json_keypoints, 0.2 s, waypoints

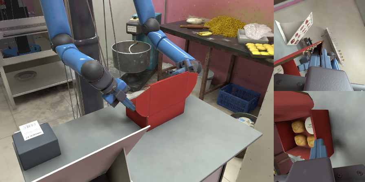R 532 -102 114, 20 58 -79, 3 -81 -59, 0. L 583 85 223, 37 -90 24, -54 -1 84, 6. Base. Camera 1125 -506 604, -70 51 -50, 59 81 0
{"right": {"points": [507.0, -171.5, 208.8, 531.3, -93.8, 120.0, 531.9, -110.0, 108.3]}, "left": {"points": [538.1, 192.9, 194.8, 576.1, 85.2, 233.9, 590.0, 85.4, 212.4]}, "base": [0.0, 0.0, 0.000]}

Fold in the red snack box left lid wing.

{"right": {"points": [507.3, -170.3, 202.5, 531.1, -94.0, 112.5, 531.7, -110.3, 101.0]}, "left": {"points": [539.6, 192.6, 193.2, 569.5, 84.4, 243.6, 599.5, 85.2, 198.0]}}
